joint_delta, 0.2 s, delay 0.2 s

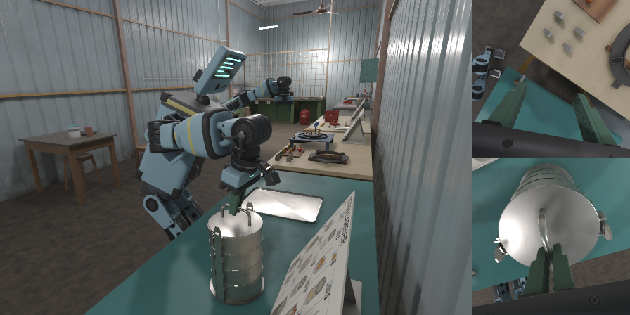R joints 153 72 -125 54 99 -112 2, 396 -677 228, -23 11 -97, -39 -92 -1, 7. L joints 146 60 -98 85 -76 110 -57, 499 426 319, 0 0 -100, 99 12 0, 62. Torso joints 413. Base. Camera 517 -1255 534, -19 94 -28, 98 18 -3

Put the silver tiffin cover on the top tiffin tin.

R497501500498499504497516 L500499500499500500500500 B500500500
